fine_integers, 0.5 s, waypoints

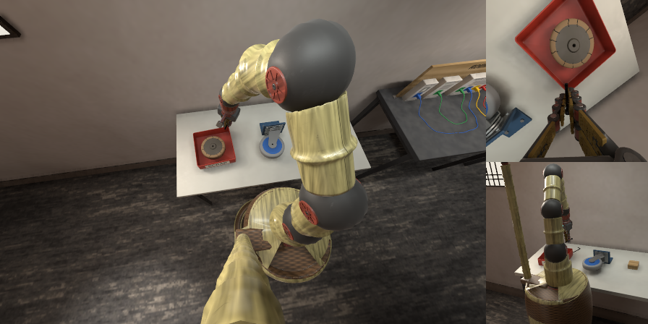R 540 258 989, 23 12 -96, 43 87 21, 5. Camera 33 194 1725, 36 -1 -93, -3 -100 0
53954,25850,98910,6932,28464,2576,490

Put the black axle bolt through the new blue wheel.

51958,19555,100823,4773,23287,5929,0
